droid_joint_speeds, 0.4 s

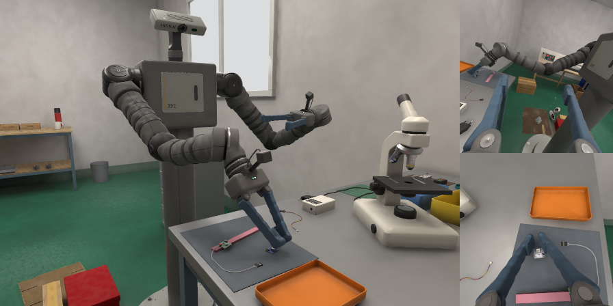R joints 46 -15 -1 56 157 73 -31, 799 -27 858, 63 22 -74, 33 -94 0, 9. L joints -2 40 21 113 -86 107 -87, 384 261 1067, 9 -99 -7, -99 -10 13, 124. Camera 1241 -382 1150, -87 46 -19, 47 88 0

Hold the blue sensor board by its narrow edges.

[-0.01, -0.01, 0.01, -0.03, -0.01, -0.05, 0.04, 0.92, 0.00, 0.00, 0.00, 0.00, 0.00, 0.00, 0.00, 0.00]
